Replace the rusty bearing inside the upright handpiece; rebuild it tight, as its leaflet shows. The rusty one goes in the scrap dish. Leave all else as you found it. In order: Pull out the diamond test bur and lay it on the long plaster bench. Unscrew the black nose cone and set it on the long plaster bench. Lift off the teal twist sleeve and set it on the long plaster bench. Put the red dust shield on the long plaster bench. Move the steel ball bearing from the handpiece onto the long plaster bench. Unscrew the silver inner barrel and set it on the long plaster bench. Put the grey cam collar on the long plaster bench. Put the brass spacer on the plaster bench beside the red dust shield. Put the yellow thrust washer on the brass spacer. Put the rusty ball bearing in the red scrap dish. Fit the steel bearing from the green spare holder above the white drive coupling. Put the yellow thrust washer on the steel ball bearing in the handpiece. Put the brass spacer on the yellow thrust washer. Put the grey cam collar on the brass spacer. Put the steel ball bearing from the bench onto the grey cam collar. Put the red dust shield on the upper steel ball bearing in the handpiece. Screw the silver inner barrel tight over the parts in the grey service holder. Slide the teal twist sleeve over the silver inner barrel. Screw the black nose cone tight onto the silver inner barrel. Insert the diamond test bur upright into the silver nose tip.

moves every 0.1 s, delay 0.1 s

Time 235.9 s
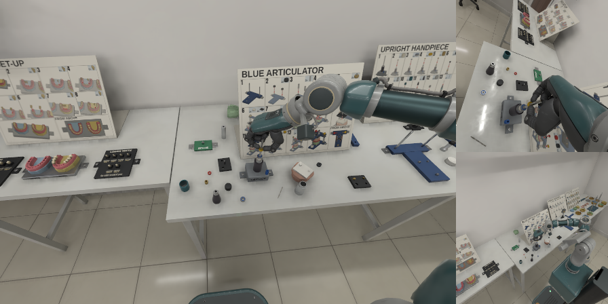C549 R523603337500600500407501537001t518534607i518557608m507543569r490541562l478540556e609540280 E494549

R500512499e500504501
R499507499
R499505499
R499504499i500499500
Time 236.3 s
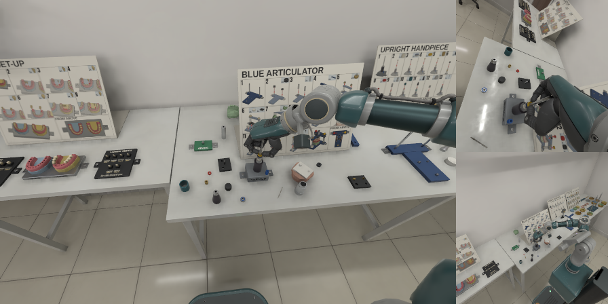C549 R523607337500600500407500537001t518534607i518557608m507543569r490541562l478540556e609541281 E494549

Rt500499500i500501500
Rt500498500i500502500
Rt500497500i500503500
R499500499t500495500i499506500m500500501r500500501l500500501
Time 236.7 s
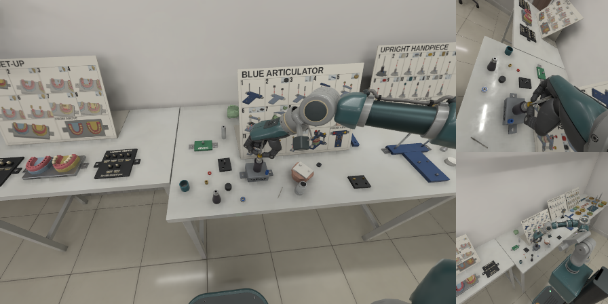C549 R523607337500600500407500537003t518532607i518558608m507543569r490541562l478540556e609542281 E494549

Ri499507500m500500502r500500502l500500502
Rt499498500m500500504
R499499499r500500502
R499494499r500500502l501500501
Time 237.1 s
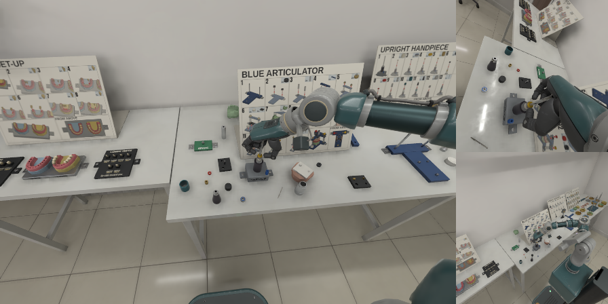C549 R523608337500600500407500537011t517528606i517565608m507543573r490541564l478540558e609542281 E494549

R499487499l501500501
R499478499r500499501
R499472499m500500501r500499501l500500501
R500464499
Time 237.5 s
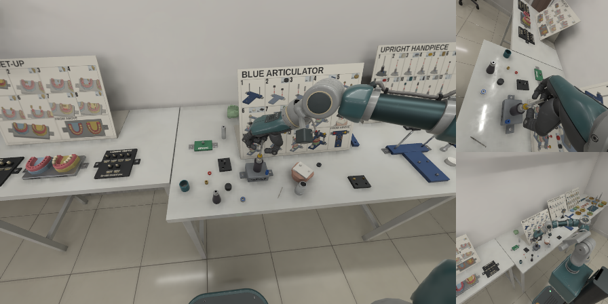C549 R523601337500600500407500537011t517528606i517565608m507543574r490540566l479539559e609541280 E494549

R500460498e500488495
R499462498e499487496
R498468499e498490498
R496478499
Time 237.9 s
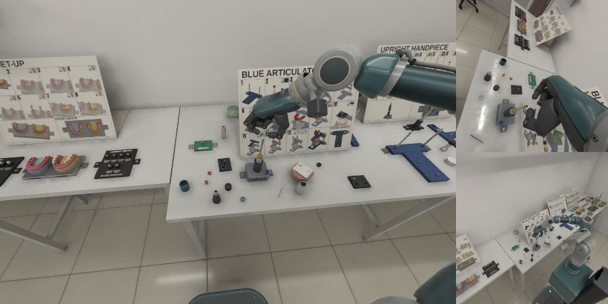C549 R523583337500600500407500537011t517528606i517565608m507543574r490540566l478539559e609535278 E494549

R491487497500499500500
R482498495
R474508493500499500500
R470516493500499500500
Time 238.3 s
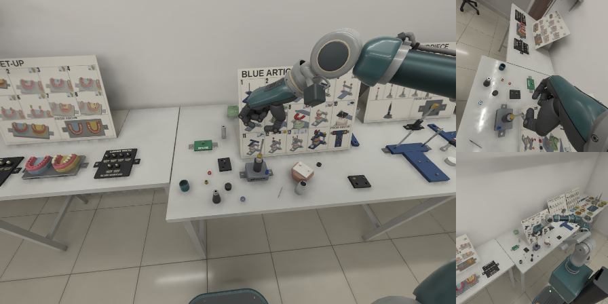C549 R518581336500600500407500537011t517528606i517565608m507543574r490540566l478539559e607533280 E494549

R470521492500499500500e486495516
R470524492e485495517
R470525492501499500500e483498519
R470526492e481499520
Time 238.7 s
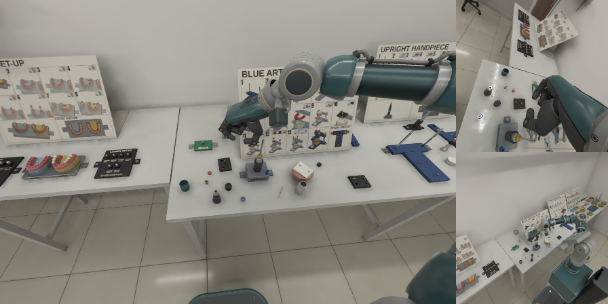C549 R504592332501600500406501535011t517528606i517565608m507543574r490540566l478539559e599530290 E494549

R470526492500499501500e479499520
R469526492500499501500
R469528492500498500500
R470534492
